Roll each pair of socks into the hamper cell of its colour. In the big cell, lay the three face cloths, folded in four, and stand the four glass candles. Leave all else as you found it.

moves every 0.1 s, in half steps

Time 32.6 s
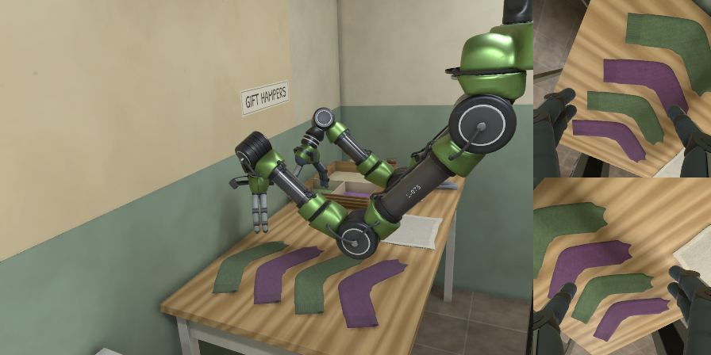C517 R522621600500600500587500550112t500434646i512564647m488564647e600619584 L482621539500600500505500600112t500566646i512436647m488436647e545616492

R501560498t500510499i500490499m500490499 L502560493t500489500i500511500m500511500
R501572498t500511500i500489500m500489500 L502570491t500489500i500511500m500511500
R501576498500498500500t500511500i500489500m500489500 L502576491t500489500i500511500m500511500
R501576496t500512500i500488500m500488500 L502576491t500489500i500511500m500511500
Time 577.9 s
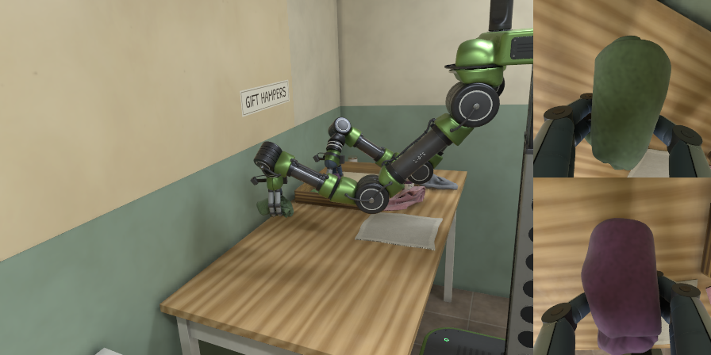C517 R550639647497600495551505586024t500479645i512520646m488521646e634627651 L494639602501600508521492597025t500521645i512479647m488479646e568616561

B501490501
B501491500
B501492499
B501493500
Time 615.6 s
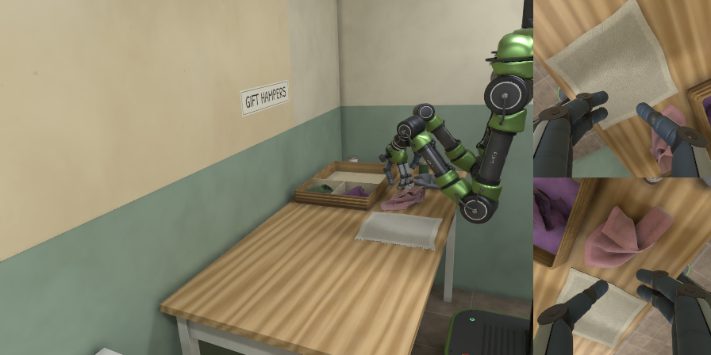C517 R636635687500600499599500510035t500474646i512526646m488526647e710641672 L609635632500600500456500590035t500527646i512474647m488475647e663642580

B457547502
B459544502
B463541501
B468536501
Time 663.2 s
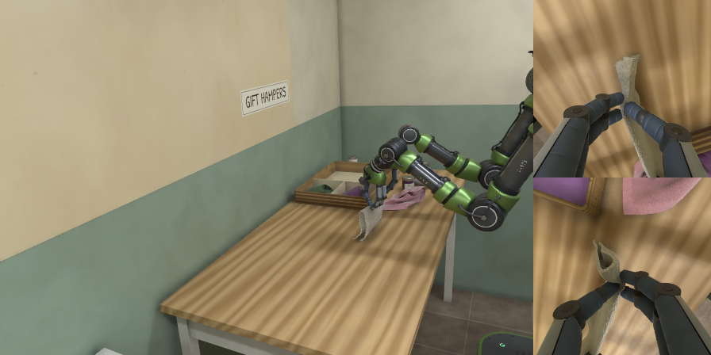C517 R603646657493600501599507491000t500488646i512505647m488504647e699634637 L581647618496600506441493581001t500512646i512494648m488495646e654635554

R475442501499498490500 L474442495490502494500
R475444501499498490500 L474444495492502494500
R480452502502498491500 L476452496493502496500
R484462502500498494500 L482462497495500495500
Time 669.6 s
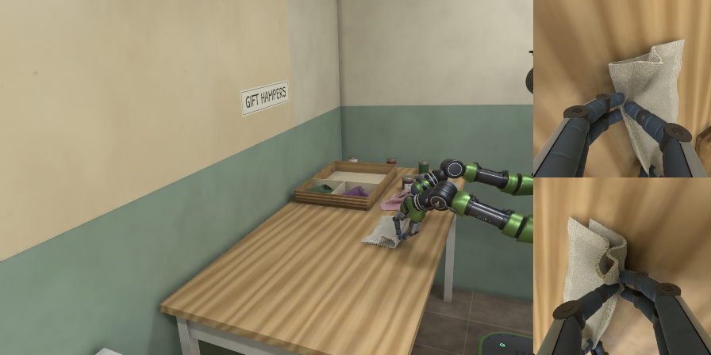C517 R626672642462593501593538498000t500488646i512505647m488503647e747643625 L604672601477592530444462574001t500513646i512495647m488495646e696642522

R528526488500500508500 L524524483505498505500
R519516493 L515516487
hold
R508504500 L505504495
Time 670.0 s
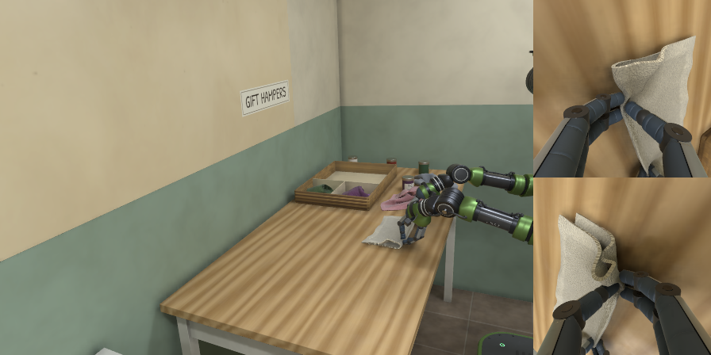C517 R629675640459591501591541498000t500488646i512505647m488503647e752642624 L607675600475591532444459572001t500513646i512495647m488495646e700642519

hold
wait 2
Rt500515493i500489495m500490495 Lt500484492i500512494m500509495
Rt500503497i500503498m500504498 Lt500496497i500499498m500497499
Rt500489499i500517499m500517499 Lt500511499i500483499m500483500
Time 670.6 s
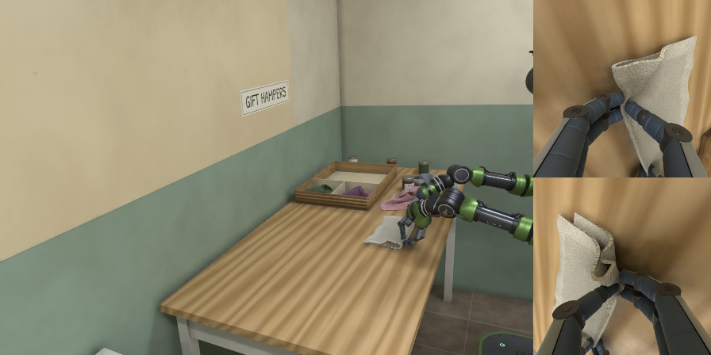C517 R629676640459591501591541498000t500488646i512505647m488504647e753642624 L607676599475591532444459572002t500513646i512494647m488494646e701641519

Rt500484500i500522500m500521500 Lt500516500i500478500m500480501
Rt500483501i500520501m500521501 Lt500517501i500480500m500481501
R502500499t500491500i500511500m500512500 Lt500509500i500489500
Rt500497500i500504500m500505500 Lt500503500i500494500
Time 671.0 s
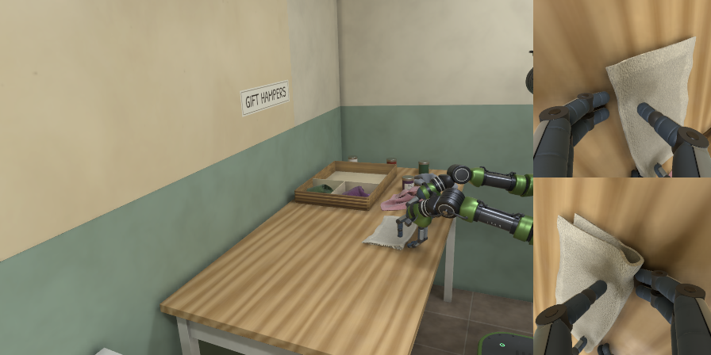C517 R629675640459591501591541498037t500471646i512525646m488525646e753642624 L607675599475591532444459572036t500529645i512475646m488476646e701641518

Ri500503500m500503500 Li500495501m500495501
Ri500503501m500503501 Lt500499500m500495501
Rm500504501 Li500495501m500494501
R502502499499500498500 L503502497498502499500
R504502499500498494500i500504501m500504501 L503504497495502495500i500495501m500494501
R506502500499498490500 L505504495492504494500i500495501m500494501
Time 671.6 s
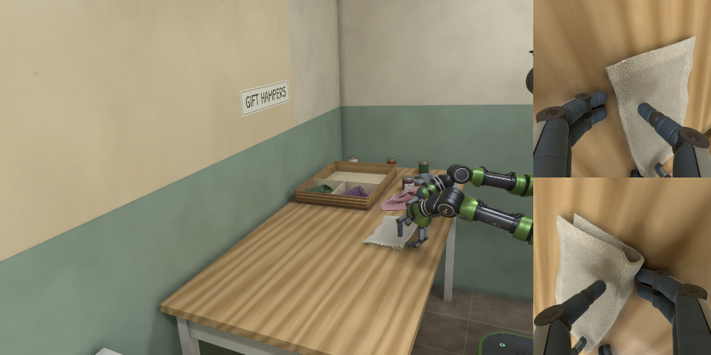C517 R629675640460592501592540498038t500471645i512526646m488526646e752642624 L607675599475592531444460573038t500528645i512473646m488474646e700642519

R508502500500496485500m500505501 L505504495490504493500m500494501
R508502500500496485500i500504501 L506504492489504491500
R510502499500496485500i500504501m500505501 L506504492489504491500m500494501
R510502499500496485500i500504501 L506504492489504491500m500494501
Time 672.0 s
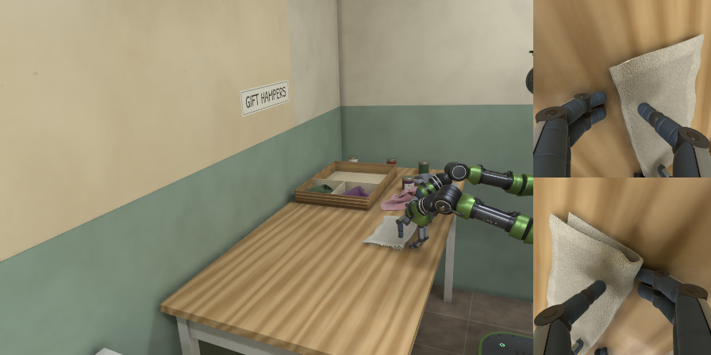C517 R630676640467594500594533500039t500471645i512527646m488527646e750643625 L608676598480594527444467576039t500528645i512473646m488473646e698642520

R510502499500496485500i500504501 L506502492487506491500i500495501
R510502499500496485500i500504501 L506502492487506491500i500495502
R509500502500496485500m500504501 L506502492487506491500m500495502
R509500502502496485500 L506502492487504491500
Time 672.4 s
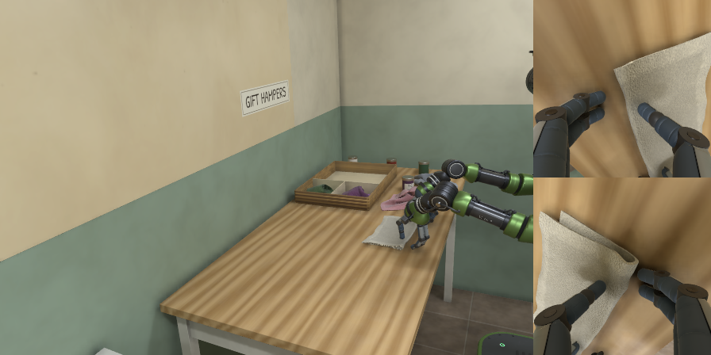C517 R632676640474597499597526502040t500471645i512528647m488528647e747643625 L608676597485597521445475580040t500528645i512471647m488471647e695643522

R509500502502496485500 L506502492487504491500i500497501
R510498499502496485500m500502500 L506500492487504491500m500497501
R508498500500496485500i500501500 L506500492490504493500i500499500m500498500
R506494500501498487500i500499500m500500499 L505496495490504494500m500499500
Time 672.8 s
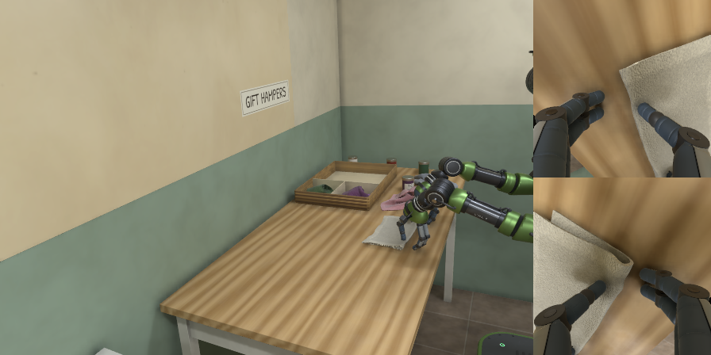C517 R633676640482598500598518504042t500471645i512530647m488531647e743643626 L609676596490598514446483582042t500528645i512470648m488469648e693643524

R504488499i500498499m500497499 L503490497i500502499
R504482499i500497499m500497500 L502480499i500503499m500503499
R504472499 L502472499499500498500
R502464499 L502464499m500503499
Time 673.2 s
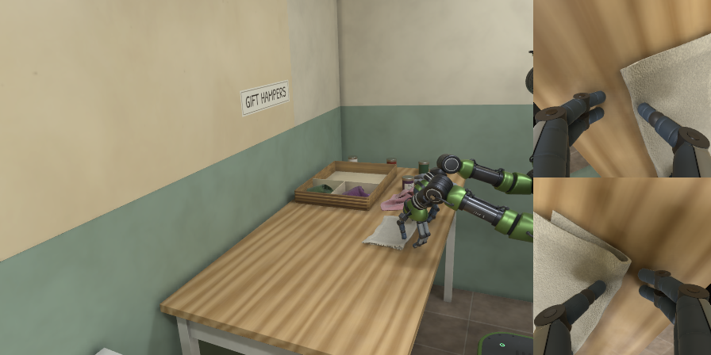C517 R634674640486599500599514504040t500471645i512528646m488528647e741643626 L609674595492599512447486583040t500528645i512472647m488471647e691643525

R498456501 L500458500
R498460501 L498462501
L498472501m500501500
hold
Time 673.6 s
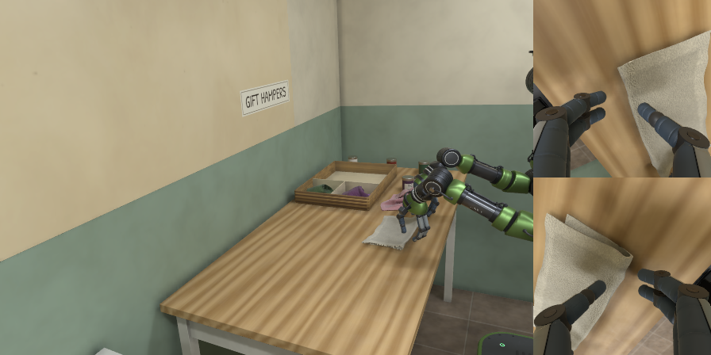C517 R634668641486599500599514504040t500471645i512528646m488528647e739643627 L609668595492599512446486583039t500528645i512472647m488472646e689643527

hold
hold
R500498500
hold
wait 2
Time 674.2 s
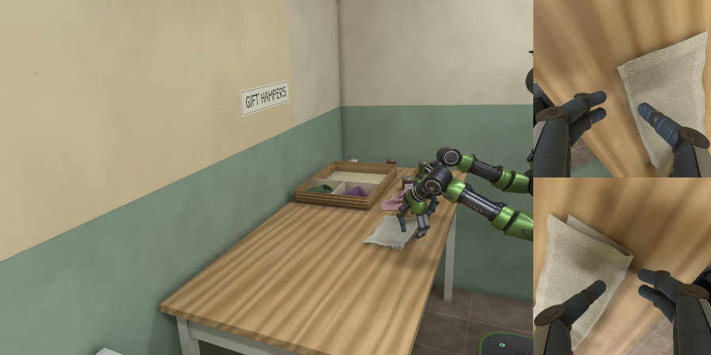C517 R633667641486599500599514504040t500471645i512528646m488528647e739643627 L609667595493599512446486583039t500528645i512472647m488473646e689643527

L500500500
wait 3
R499498502500492500500t500503500i500497500m500497500 L493492491
R495496505500486500500t500504499m500497499 L482486480498498499500
R491494511500474500500t500502500i500498500m500498500 L467476465495494497500
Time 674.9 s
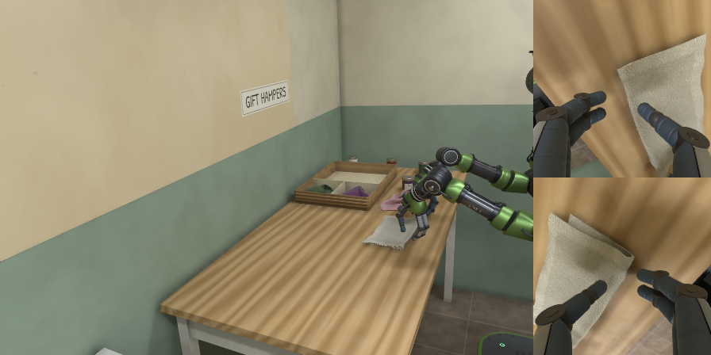C517 R633667641486599499599514507036t500473645i512526646m488526647e738643627 L608667594493599512446486583039t500528645i512472647m488473646e688643527

R487492514500466500500t500504499i500498499m500497499 L455468452495492497500
R484492517499460498500t500500501i500500501m500499500 L447464444495490495500
R485490519499458498500m500500501 L442464441495490495500
R483490519500458500500m500501500 L440466440493490496500
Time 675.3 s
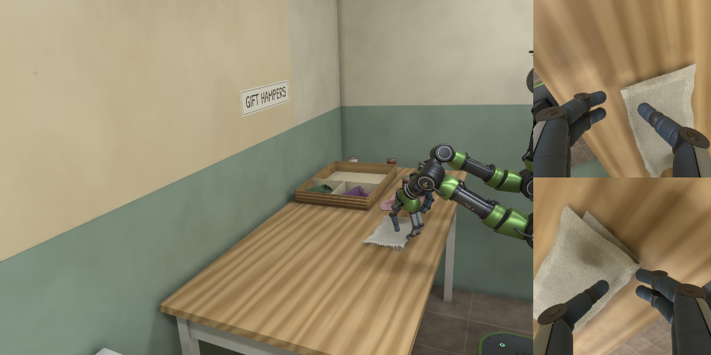C517 R631666643487599497595513527033t500474646i512525647m488525647e733643628 L600662587494599509442490581039t500528645i512472647m488473646e683643531

R483492519500458500500t500499500 L437470439493490498500
R484494517502456499500 L435476439495488497500
R484496517501456498500i500500499 L433482440495486497500
R483500519501456498500 L432486442495484497500
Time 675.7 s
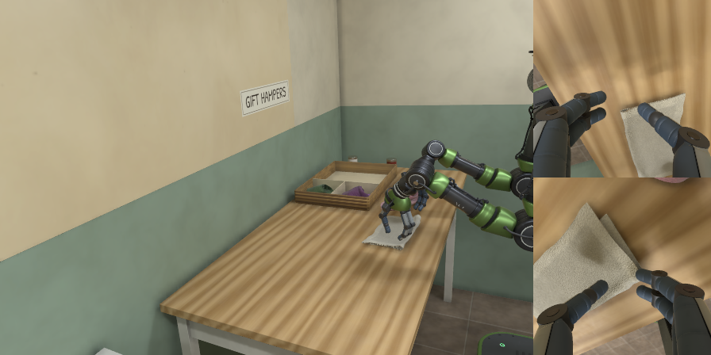C517 R628665646489599494586512549034t500474646i512525647m488525646e726642631 L589658577496600506437493577039t500528645i512472647m488473646e675643534

R481502520499458498500 L430488443495484497500
R479506520500458500500 L430492443497482497500
R481508520500458500500 L428492443497482497500
R481512520500456500500 L428492443497484497500
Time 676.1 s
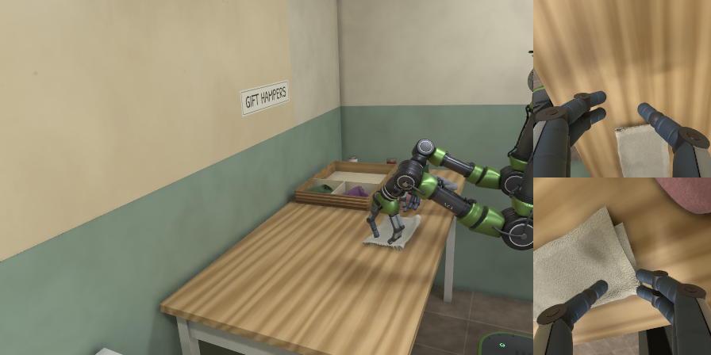C517 R624666650491599492573512568035t500473646i512525646m488525646e718641635 L578656568498600503430496571039t500528645i512472647m488473646e666641535

R483514519500458500500 L428492443495484497500
R484528517502466499500 L430492443495484497500
R489542511502474499500 L432492444496484499500
R493548506 L441492452498486499500
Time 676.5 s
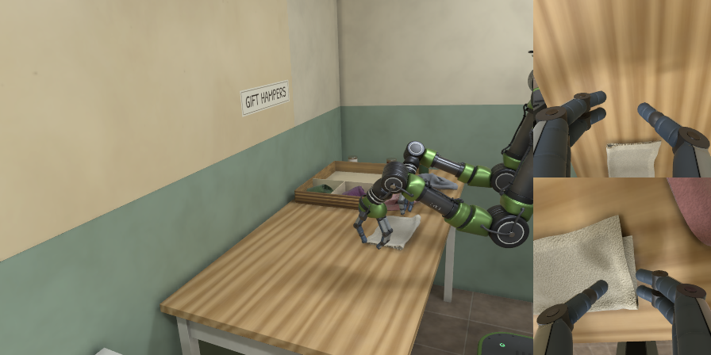C517 R622670652493599491558511581035t500473646i512525646m488525646e712639638 L566656559499600501424499565039t500528645i512472647m488473646e656639535

R499546502500492500500 L454494461498488499500
R501532502 L470496475
hold
hold
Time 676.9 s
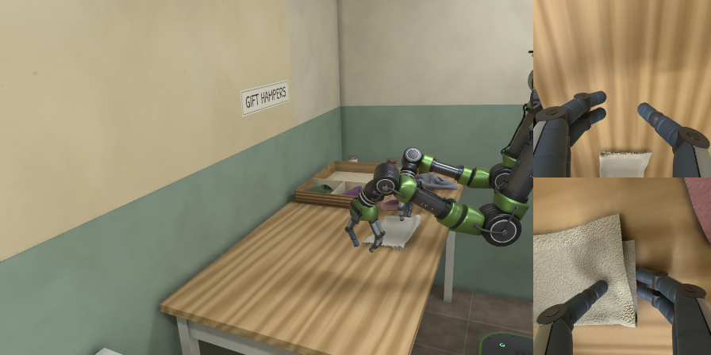C517 R621676653494599491555511583035t500473646i512525646m488525646e712639638 L560655555500600500421500561039t500528645i512472647m488473646e651637534

hold
hold
R501498498t500505500i500496500m500497500
R499498496499500502500m500496500
R498498494497500503500t500505500i500496500
